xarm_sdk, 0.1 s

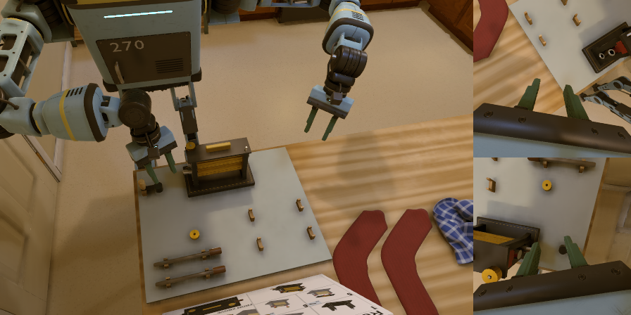R 461 -7 137, 25 15 -96, 40 -92 -4, 44. L 437 435 179, 29 -30 -91, -71 -71 1, 44. Base. Camera 971 38 872, -57 17 -80, 24 97 4
right.set_servo_cartesian([461.0, -6.7, 137.3, -177.7, -17.0, 22.7])
right.set_gripper_position(342)
left.set_servo_cartesian([437.0, 435.5, 179.3, 179.6, -24.9, -44.7])
left.set_gripper_position(340)
base.move(0.0, 0.0, 0.0)

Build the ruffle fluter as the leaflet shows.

right.set_servo_cartesian([470.6, -20.7, 99.9, -178.5, -21.9, 30.0])
left.set_servo_cartesian([437.1, 435.4, 179.5, 179.7, -24.9, -44.7])
base.move(0.0, 0.1, 0.0)
